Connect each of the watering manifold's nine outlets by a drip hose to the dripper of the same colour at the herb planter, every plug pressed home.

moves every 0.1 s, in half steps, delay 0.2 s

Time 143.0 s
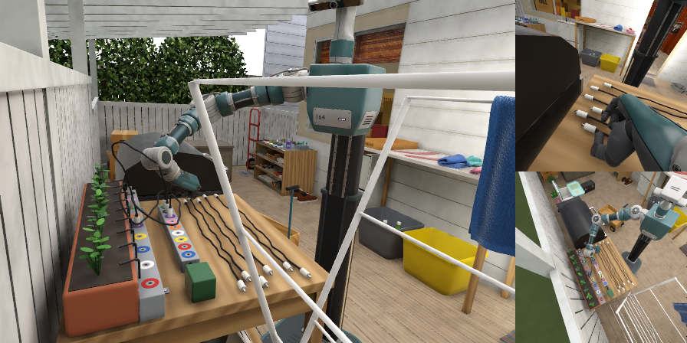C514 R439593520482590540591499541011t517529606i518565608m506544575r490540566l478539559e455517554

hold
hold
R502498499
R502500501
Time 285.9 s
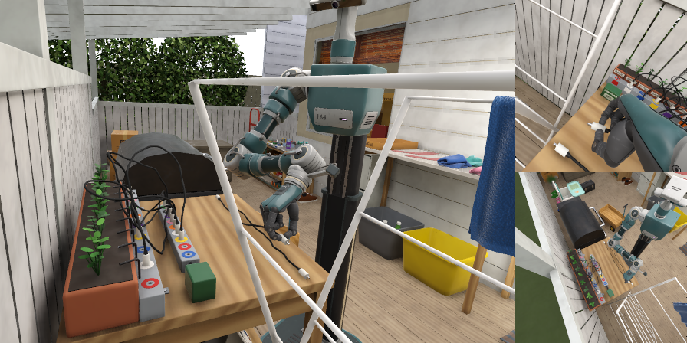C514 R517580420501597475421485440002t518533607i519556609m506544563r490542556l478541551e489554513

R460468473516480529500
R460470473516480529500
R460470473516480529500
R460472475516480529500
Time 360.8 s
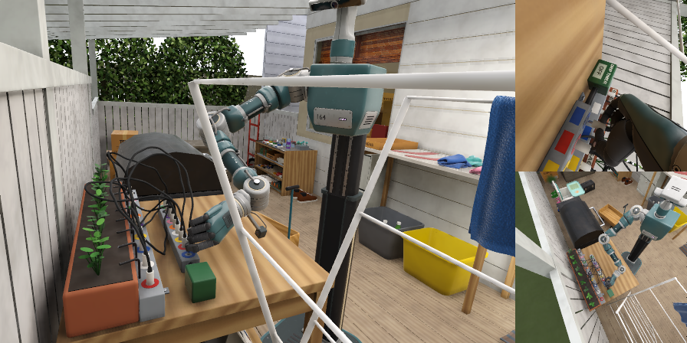C514 R462586420409541496505502400002t519534606i518558607m507545563r490543556l478542550e468530512

R502508501500500500500
R502508501
R503508503t501510495i501492496
R505510505t502512494i502490495
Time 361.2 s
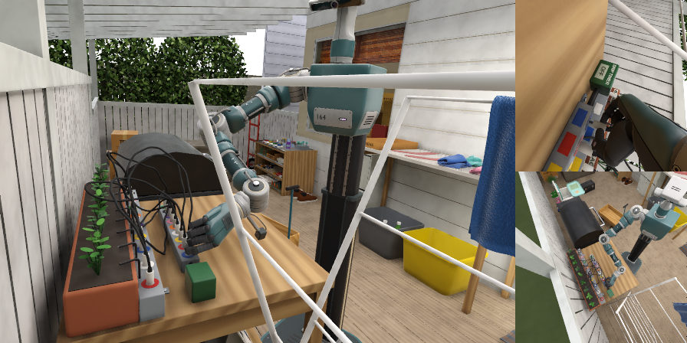C514 R462588420409541496505502400002t518535606i518558607m507545563r490543556l478542550e468531512

R505510505t502513493i502488494
R503510505500500500500t503515492i503487493
Rt502516491i503485491
Rt503518490i504483490
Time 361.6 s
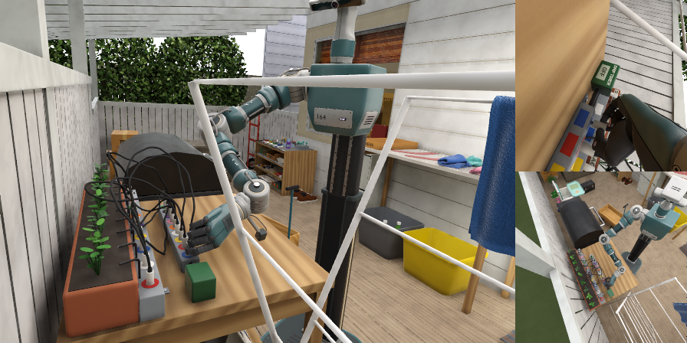C514 R463588420409541496505502400001t518535606i518558607m507545563r490543556l478542550e469532512

Rt503517490
hold
R501508504500500500500t503520487i504480487
R502514506494502500500t504527480i506475480
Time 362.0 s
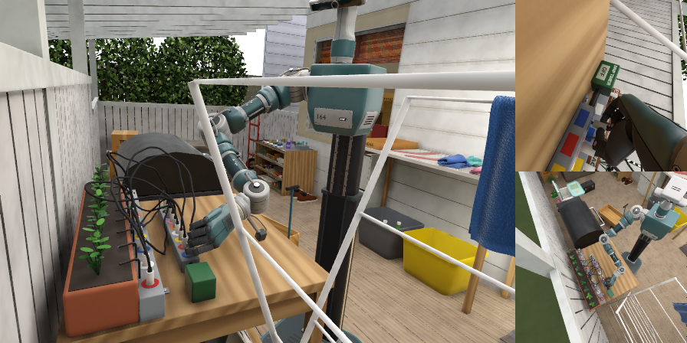C514 R463588420409541496505501400001t518536606i518558607m507545563r490543556l478542550e469532512

R502518508485504500500t505528479i507474479
R503522510483504498500
R503524510483504498500
R506526507487504499500
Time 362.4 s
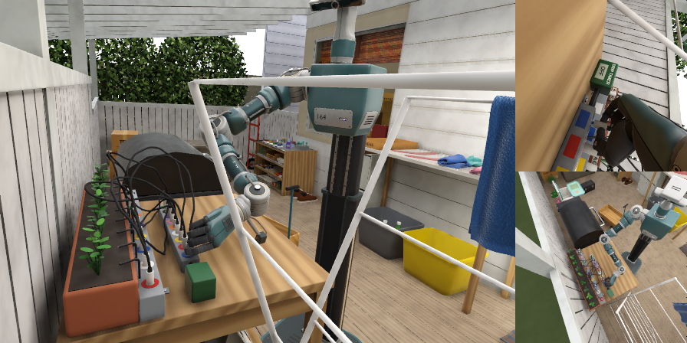C514 R462589421409541494503492400000t517537605i518559607m507545563r490543556l478542550e469534514

R507522502492504500500
R506522500494502500500
R502524499494502500500
R501526502494502500500
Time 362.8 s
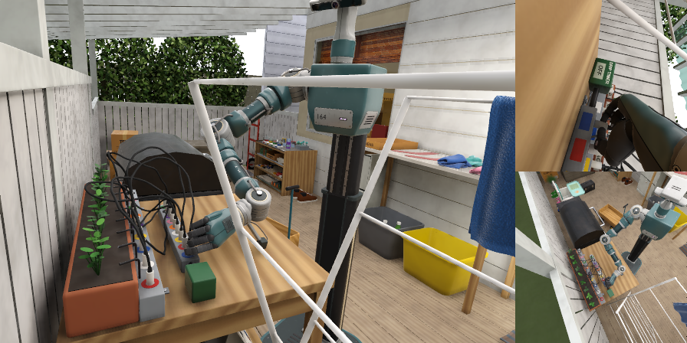C514 R462590421409541493500483401000t516537605i518559607m507545563r490543556l478542550e471537514

R500526506492502500500
R502528508491502498500t508526480
R504528507493502498500
R504528507
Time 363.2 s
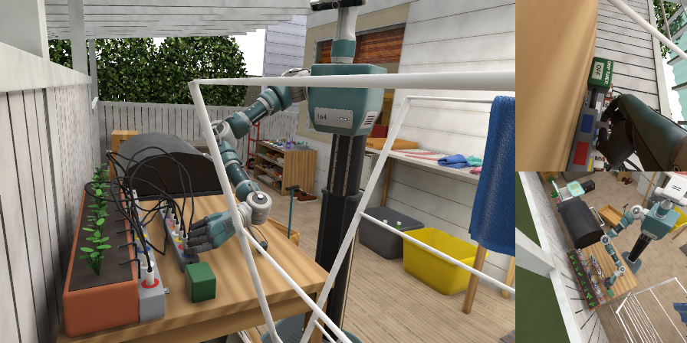C514 R462591421409541491499476403000t513538604i518560607m507545563r490543556l478542550e472539515

hold
hold
hold
R502510501511498501500t510524482e495490495
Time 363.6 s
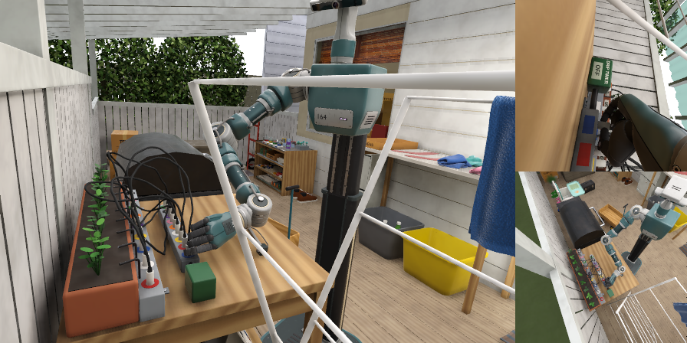C514 R462592421409541491498474404000t511539604i518560607m507545563r490543556l478542551e473539515

R501496498519496501500t508516491i504480488m500499503r500498502l501499503
R501494498523494502500t507501499i501495497m500499506r500498504
R504496499523494502500t505492503i499505501m500498509r500498509l500499506
R511496501521494503500t505491503i499507501m500499508l500499504
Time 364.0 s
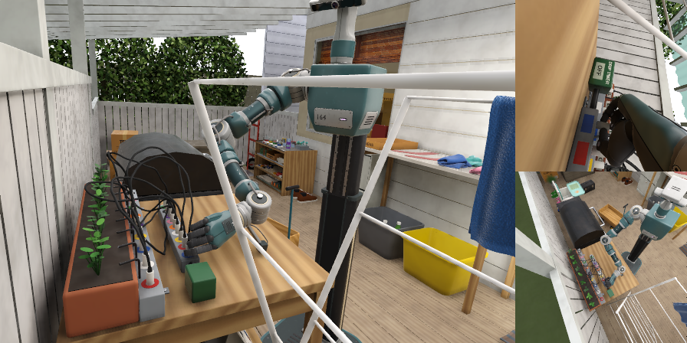C514 R462591421409542493500484401000t514537605i519559607m507544566r490542558l479541553e471536514

R519494501519494501500t503491503i499507501m499500506r500499505
R536486503t501496500i500503500r500500502l500500502
R553476507t499500499i500500499r500500501l500500502
R563464529501500498500i500499500e495494503
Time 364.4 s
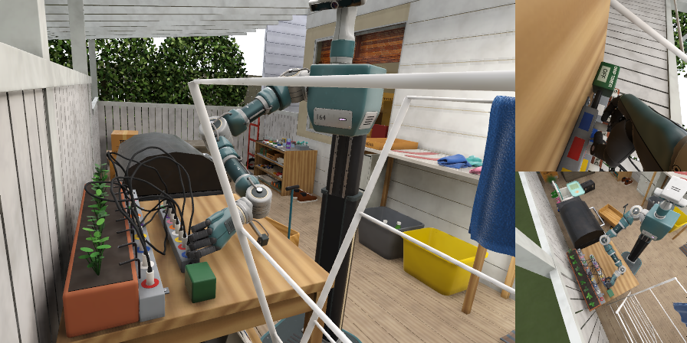C514 R466589421409542495504497400012t518527608i518566608m506543574r490540565l478540557e470534512

R563454552503498495500i500499500e482488519
R557448568504496493500l500499501e475484531
R552448573505496488500i500499500
R550446574506496490500
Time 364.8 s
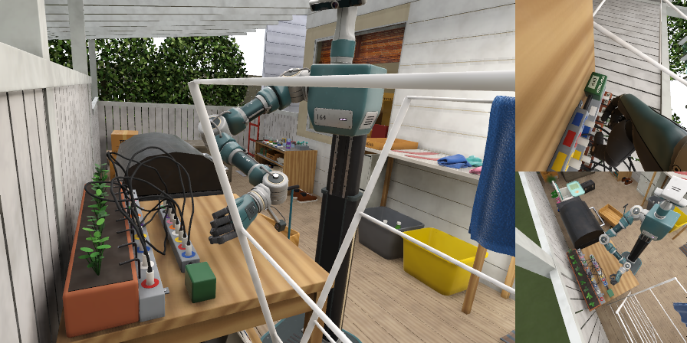C514 R478581430411545494506498400011t517529607i518565608m506543574r490540566l478540559e467532516

R550448574504498493500l501500501
R549452568501500498500e491494519
R543458563e494496510
R534464551
